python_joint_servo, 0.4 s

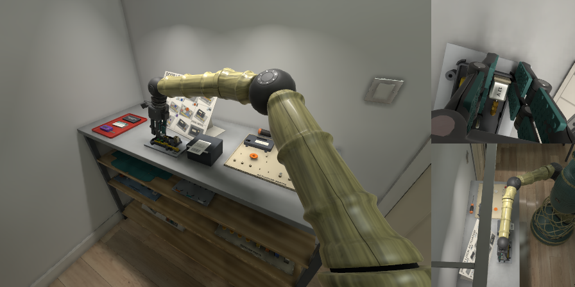R joints 111 5 61 60 -57 -65 -4, 949 127 49, 16 18 -97, 77 -64 0, 27. Torso joints 482. Base. Camera 138 -16 490, 82 -14 -55, -17 -98 0
arm.servo_j([1.946, 0.090, 1.062, 1.049, -0.989, -1.139, -0.077])
arm.gripper.move(0.027)
torso.move(0.482)
base.move(0.000, 0.000, 0.000)

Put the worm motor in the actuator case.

arm.servo_j([1.954, 0.086, 1.064, 1.041, -0.982, -1.149, -0.081])
